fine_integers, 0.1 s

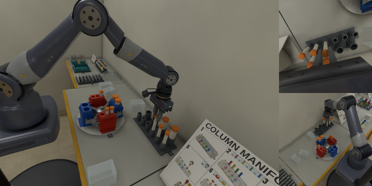R 587 -214 940, 0 1 -100, 0 100 1, 20. Base. Camera 195 -583 1363, 50 70 -50, 85 -50 15
58665,-21423,93986,41,31413,100,2026,0,0,0

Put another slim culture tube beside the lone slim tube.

58542,-21220,98204,43,31431,119,1434,1,7,0
